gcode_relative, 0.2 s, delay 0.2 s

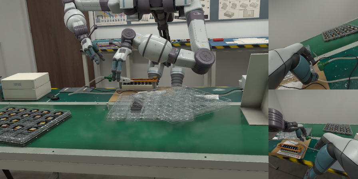R 459 -278 165, -10 57 -82, 98 17 0, 73, tips 21 -7 154, 21 118 156, 8 54 93. L 630 -95 102, 19 -14 -97, -95 -27 -15, 38, tips 21 -29 153, 29 -88 154, 5 -86 154. Base. Camera 1962 519 441, -90 -35 -27, -34 94 -6

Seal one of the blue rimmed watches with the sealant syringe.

T1 G91 G1 X0.0 Y0.0 Z0.0 A0.0 B0.0 C0.0 S65.5
T1 M100 (thumb) 0.0 6.7 0.3
T1 M100 (index) -0.1 -6.7 -0.3
T1 M100 (middle) 0.0 -1.0 0.6
T2 G91 G1 X-14.2 Y-0.2 Z31.2 A-11.7 B-1.8 C-1.6 S23.5
